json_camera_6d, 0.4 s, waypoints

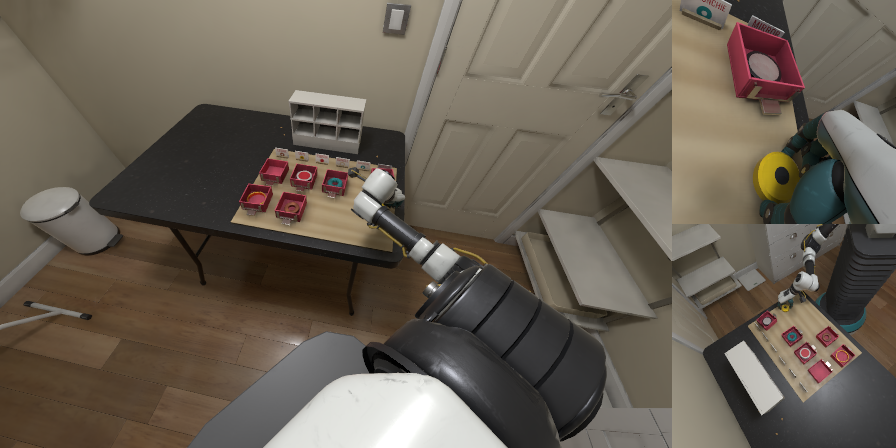R 163 -52 838, -5 61 79, 65 -58 49, 30, tips 15 15 124, 15 77 125, 6 44 66, -9 41 59, -21 40 53. Base. Head -40 49. Camera 1387, 5 -61 -79
{"arm": {"position": [0.163, -0.052, 0.838], "rotation": [-0.760, -0.537, 0.365, 0.648, -0.584, 0.489], "gripper": 0.030, "thumb": [0.015, 0.015, 0.124], "index": [0.015, 0.077, 0.125], "middle": [0.006, 0.044, 0.066], "ring": [-0.009, 0.041, 0.059], "little": [-0.021, 0.040, 0.053]}, "base": [0.000, 0.000, 0.000], "head": [-0.698, 0.854]}

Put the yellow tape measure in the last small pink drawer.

{"arm": {"position": [0.125, -0.077, 0.819], "rotation": [-0.766, -0.528, 0.366, 0.641, -0.592, 0.488], "gripper": 0.015, "thumb": [0.016, 0.028, 0.122], "index": [0.016, 0.065, 0.123], "middle": [0.006, 0.045, 0.063], "ring": [-0.010, 0.042, 0.056], "little": [-0.021, 0.040, 0.053]}, "base": [0.001, 0.001, -0.001], "head": [-0.698, 0.854]}
